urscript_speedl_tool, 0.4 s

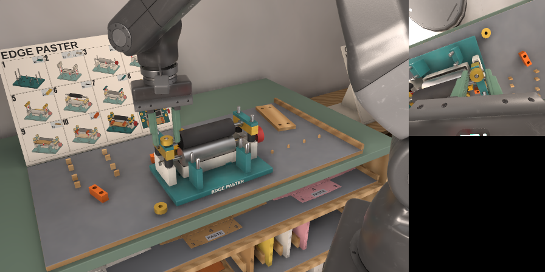R -91 357 659, 0 100 0, -97 0 -24, 32. Base. Camera 1319, -2 48 88, 100 4 0

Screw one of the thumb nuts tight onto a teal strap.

speedl(in_tool([0.000, 0.000, 0.000, 0.00, 0.00, 0.04]), a=5)
rq_move(213)
set_base([0.000, 0.000, 0.000])
